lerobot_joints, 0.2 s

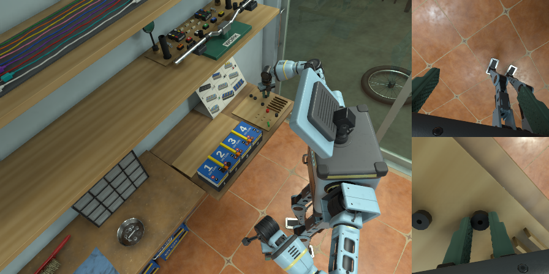R joints 75 93 -91 75 98 -67 -133, 274 -708 33, 1 1 -100, -92 -38 -1, 23. L joints 115 81 -94 126 100 -99 -125, 312 381 229, 0 0 -100, 15 -99 0, 104. Torso joints 518. Base. Camera 357 728 1474, 17 -59 -79, -98 -10 -14
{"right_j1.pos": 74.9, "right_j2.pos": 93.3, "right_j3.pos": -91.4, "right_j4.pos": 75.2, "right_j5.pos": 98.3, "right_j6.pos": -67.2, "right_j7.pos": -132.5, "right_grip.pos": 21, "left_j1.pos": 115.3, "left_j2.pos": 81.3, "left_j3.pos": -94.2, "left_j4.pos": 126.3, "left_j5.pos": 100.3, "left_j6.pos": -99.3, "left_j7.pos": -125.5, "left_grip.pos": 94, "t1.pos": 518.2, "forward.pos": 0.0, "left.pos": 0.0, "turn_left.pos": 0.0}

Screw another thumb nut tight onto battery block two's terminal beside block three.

{"right_j1.pos": 75.9, "right_j2.pos": 94.5, "right_j3.pos": -89.5, "right_j4.pos": 76.5, "right_j5.pos": 97.3, "right_j6.pos": -70.0, "right_j7.pos": -132.0, "right_grip.pos": 0, "left_j1.pos": 115.3, "left_j2.pos": 81.4, "left_j3.pos": -94.2, "left_j4.pos": 126.3, "left_j5.pos": 100.3, "left_j6.pos": -99.3, "left_j7.pos": -125.5, "left_grip.pos": 94, "t1.pos": 518.2, "forward.pos": 0.1, "left.pos": 0.0, "turn_left.pos": 0.0}
